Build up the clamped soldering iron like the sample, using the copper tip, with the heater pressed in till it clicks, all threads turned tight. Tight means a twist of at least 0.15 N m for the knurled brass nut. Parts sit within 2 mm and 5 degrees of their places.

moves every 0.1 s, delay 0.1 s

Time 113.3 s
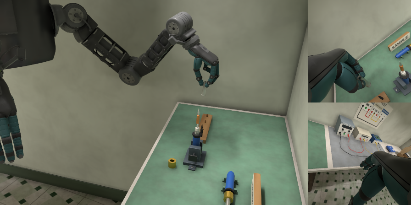C526 R423587383500600501553501415096t515488623i521606624m504606625r487607622e320556400 L546593486502600500407502537005t515464624i524444625m506444625r490458556e478606549

L485492452499504499500
L486497455499504499500
L489501464
L492503475500501500500
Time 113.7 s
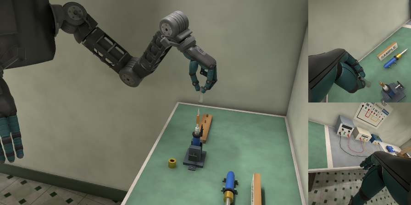C526 R423587383499600501553501415096t515488623i521606624m504606625r487607622e320556400 L540591466503600498409504542005t515464624i524444625m506444625r490458556e480603537

L496503487500501500500
hold
hold
hold
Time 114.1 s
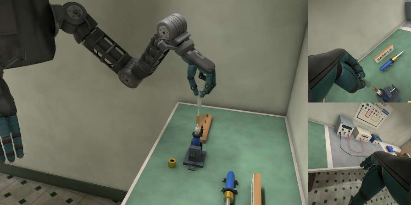C526 R423587383500600501553501415096t515488623i521606624m504606625r487607622e320556400 L538591461503600499410504543005t515464624i524444625m506444625r490458556e479602533

hold
L499504501499500499500
L498508501499500498500
L498512501499500498500
L500513500
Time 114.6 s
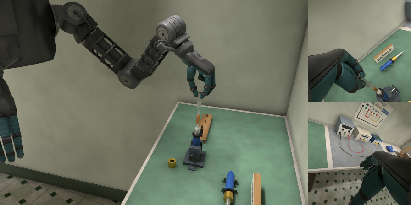C526 R423587383500600501553501415096t515488623i521606624m504606625r487607622e320556400 L538593462505600498410505543005t515464624i524444625m506444625r490458556e478604534

L501517500
L501521500
L500523500
L500522500t500493499i499505499r500499500
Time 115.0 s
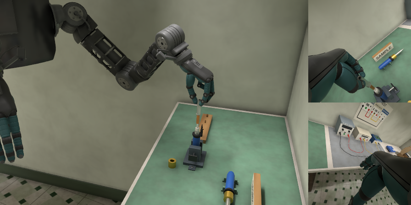C526 R423587383500600501553501415096t515488623i521606624m504606625r487607622e320556400 L538600462506600497410506543005t515464624i524444625m506444625r490458556e476607537

L500521500
L500520500
L500516500
L500510500t501494498i499503498
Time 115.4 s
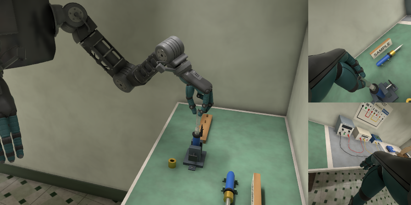C526 R423587383500600501553501415096t515488623i521606624m504606625r487607622e320556400 L538610462505600497410506543005t515465625i524444626m506444625r490457556e472610540

L500505500t500498499i500501499m500501499
Lt500501500i500499500m500499500
Lt500503500i500497500m500496500
Lt500505500i500495500m500495500
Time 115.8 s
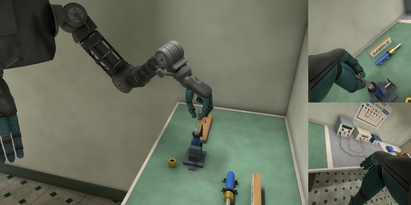C526 R423587383500600501553501415096t515488623i521606624m504606625r487607622e320556400 L538612462506600497410506543007t515466624i524444625m506444625r490457556e472611540

Li500493500m500494500r500502504
Lt500501500i500496500m500497500r500501505
L500498500t500504500i500494500m500494500r500501505
L500490500500502500500t500516500i500484500m500484500r500501505
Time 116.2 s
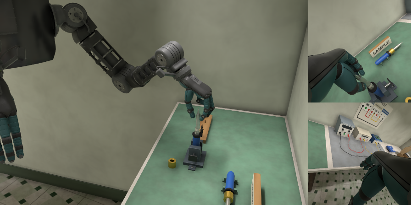C526 R423587383500600501553501415096t515488623i521606624m504606625r487607622e320556400 L538612462506600497410506543018t515470624i524437625m506437625r490458559e471611540

L500479500501504500500t500516500i500484500m500483500r500501505
L499466499501506500500
L495459497500508501500m500496500
L485471492500513501500
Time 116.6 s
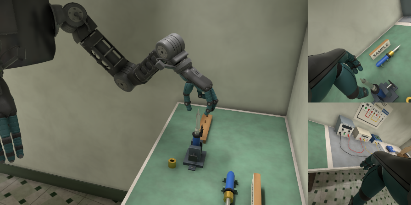C526 R423587383500600501553501415096t515488623i521606624m504606625r487607622e320556400 L538604462506600498412506547049t515485625i524421625m506420625r490459565e475608539

L475492487501517501500
L474519487501518501500
L479537489501518501500
L484547492501518501500
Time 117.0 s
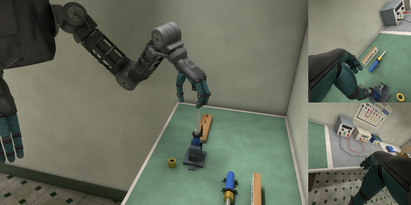C526 R423587383500600501553501415096t515488623i521606624m504606625r487607622e320556400 L529600457504600498425505566051t515486624i524420625m506420625r490459566e475608538

L486549493501518501500
L486551493501518502500
L485551493501518502500
L486549493500517501500
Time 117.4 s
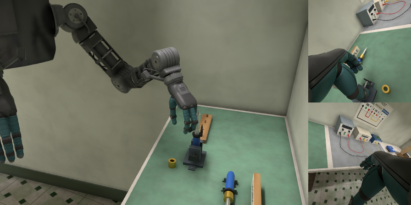C526 R423587383500600501553501415096t515488623i521606624m504606625r487607622e320556400 L523620454502600499445502584051t515486624i524420625m506420625r490459566e469613544

L488546494500514500500
L493537496500509500500
L497526498500504501500
L499513500
